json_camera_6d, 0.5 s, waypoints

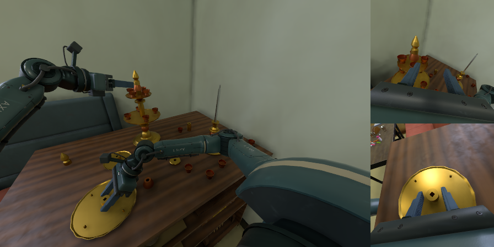R -263 253 408, -63 78 0, -51 -41 76, 44. L -229 -148 464, 52 -18 84, 85 24 -48, 60. Base. Head -39 29. Camera 439, 0 -88 -48
{"right": {"position": [-0.263, 0.253, 0.408], "rotation": [-0.593, -0.473, -0.651, -0.507, -0.409, 0.759], "gripper": 0.044}, "left": {"position": [-0.229, -0.148, 0.464], "rotation": [0.111, -0.955, -0.275, 0.847, 0.235, -0.476], "gripper": 0.060}, "base": [0.000, 0.000, 0.000], "head": [-0.681, 0.499]}

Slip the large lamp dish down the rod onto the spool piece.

{"right": {"position": [-0.263, 0.253, 0.408], "rotation": [-0.594, -0.473, -0.651, -0.506, -0.409, 0.759], "gripper": 0.000}, "left": {"position": [-0.229, -0.148, 0.464], "rotation": [0.111, -0.955, -0.275, 0.847, 0.235, -0.476], "gripper": 0.060}, "base": [0.000, 0.000, 0.000], "head": [-0.684, 0.499]}
